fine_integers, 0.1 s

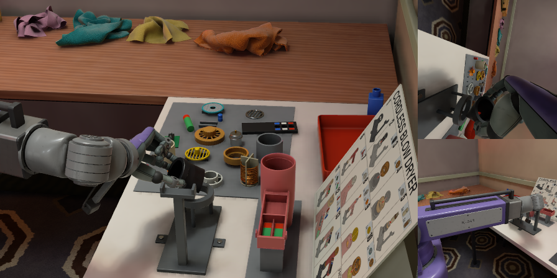R 633 131 117, 66 48 -57, -56 83 5, 48, tips 15 14 122, 24 76 123, 6 78 123, -8 28 65, -17 31 57. Base. Camera 1076 -865 795, -31 82 -49, 94 33 -4
63336,13112,11733,-6174,21216,3940,4846,1538,1369,12231,2396,7646,12301,572,7785,12305,-788,2815,6519,-1678,3108,5679,0,0,0

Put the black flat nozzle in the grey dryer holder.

63405,13159,13248,-6082,21245,3888,3354,1652,3931,11613,2274,6184,12088,629,6421,11889,-798,2819,6387,-1641,3117,5752,-1,11,2
